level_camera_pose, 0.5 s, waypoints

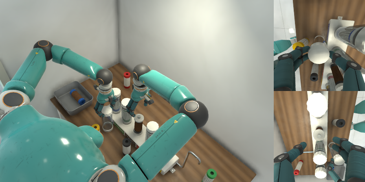R 44 884 703, 0 100 1, -74 1 -67, 69, tips 0 -44 145, 12 43 146, -12 43 146. L -118 957 745, -2 100 0, 74 2 68, 47, tips 0 32 145, 12 -32 146, -12 -32 146. Base. Camera 1128, 3 73 68, 100 -4 0
R511721426500600501426501433069t500500500i500500500m500500500 L471739436498600500574502568047t500500500i500500500m500500500 B500500500

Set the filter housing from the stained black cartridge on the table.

R511721426500600501426501433070m500501500 L471743436498600500574502567032t500462483i500532489m500533489
